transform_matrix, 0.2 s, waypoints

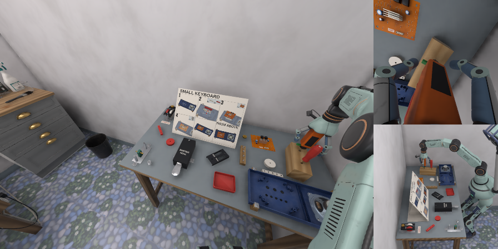R 468 -399 139, 0 -3 -100, -47 -88 2, 87, tips 0 -48 147, 34 20 146, -58 34 147. Base. Camera 61 210 617, 75 0 -66, 0 -100 0
matrix: 0.882 -0.472 -0.004 0.468 -0.472 -0.881 -0.026 -0.399 0.008 0.025 -1.000 0.139; gripper: 0.087; thumb: 0.000 -0.048 0.147; index: 0.034 0.020 0.146; middle: -0.058 0.034 0.147
base: 0.000 0.000 0.000

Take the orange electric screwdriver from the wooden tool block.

matrix: 0.882 -0.470 -0.003 0.468 -0.470 -0.882 -0.024 -0.399 0.009 0.023 -1.000 0.141; gripper: 0.071; thumb: 0.000 -0.031 0.147; index: 0.025 0.014 0.146; middle: -0.058 0.033 0.146
